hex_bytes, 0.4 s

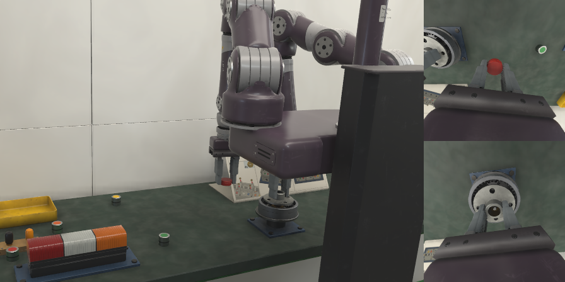R 234 527 1400, 0 100 0, -86 0 -52, 35. L 66 464 1323, 1 100 -1, -96 0 -28, 33. Base. Camera 638, 1 26 97, 100 -6 0

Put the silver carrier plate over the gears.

8017FF8B4800800800BAD800800800800800800C2D800800800
